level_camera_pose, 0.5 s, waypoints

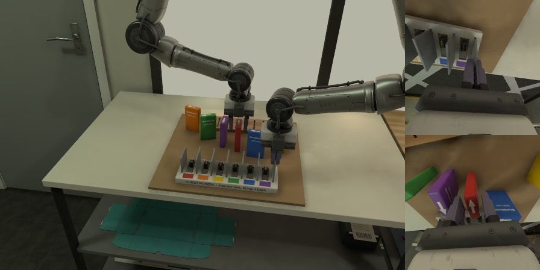R 114 590 979, 0 100 0, 99 0 -14, 37. L 206 593 800, 0 100 0, 98 0 -17, 3. Base. Camera 692, -1 54 84, 100 1 0
R529647495500600500599500486037 L552648450500600500598500483003 B500500500

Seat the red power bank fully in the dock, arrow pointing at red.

R529649495500600500599500486000 L552651450500600500599500483000
